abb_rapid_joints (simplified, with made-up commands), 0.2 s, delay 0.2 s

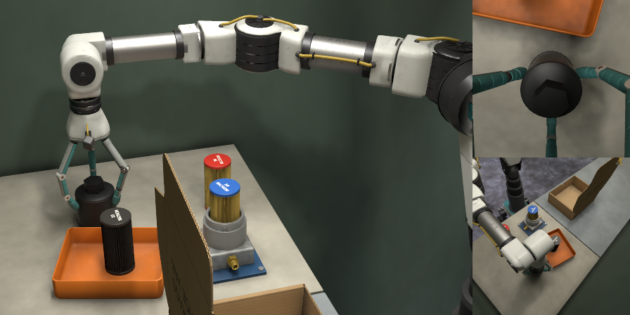R joints 99 31 -95 37 -86 90 -147, 750 -314 887, 0 0 -100, 88 -47 0, 74, tips 0 -44 198, 38 23 199, -36 22 199. Torso joints 277. Base. Camera 673 1050 1739, -14 -86 -49, -99 16 0
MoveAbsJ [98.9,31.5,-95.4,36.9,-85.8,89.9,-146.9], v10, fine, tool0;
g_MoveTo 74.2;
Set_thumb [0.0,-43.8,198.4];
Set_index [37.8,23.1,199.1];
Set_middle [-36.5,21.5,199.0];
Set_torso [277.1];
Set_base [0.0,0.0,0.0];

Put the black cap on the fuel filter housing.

MoveAbsJ [105.1,31.5,-94.7,37.9,-85.5,96.4,-146.9], v300, fine, tool0;
g_MoveTo 59.2;
Set_thumb [0.0,-10.4,190.9];
Set_index [-5.0,-3.2,185.1];
Set_middle [5.6,-3.6,185.1];
Set_base [0.0,0.1,0.0];
